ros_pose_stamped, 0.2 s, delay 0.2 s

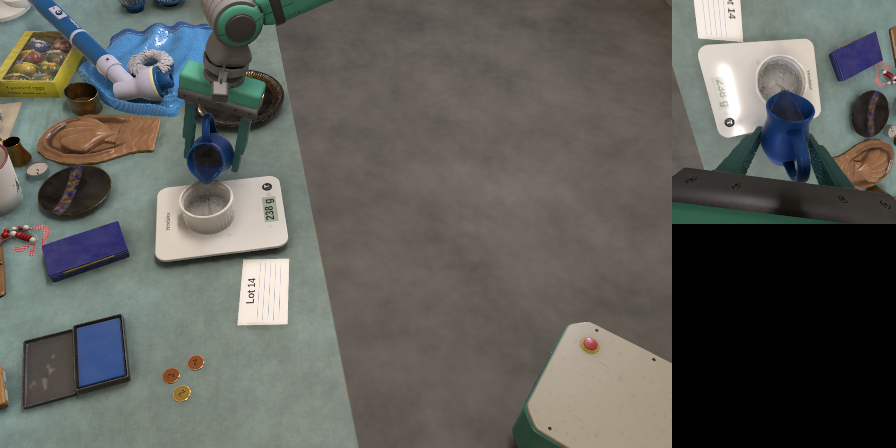R 774 374 832, 17 18 -97, 87 43 23, 74. Camera 146 898 1547, 38 -54 -75, -82 -58 1
pose: {position: {x: 0.7744, y: 0.3741, z: 0.8325}, orientation: {x: 0.517, y: 0.847, z: 0.122, w: 0.026}}
gripper: {position: 0.0742}

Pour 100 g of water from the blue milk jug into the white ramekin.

pose: {position: {x: 0.7757, y: 0.3729, z: 0.8349}, orientation: {x: 0.516, y: 0.848, z: 0.114, w: 0.045}}
gripper: {position: 0.0638}
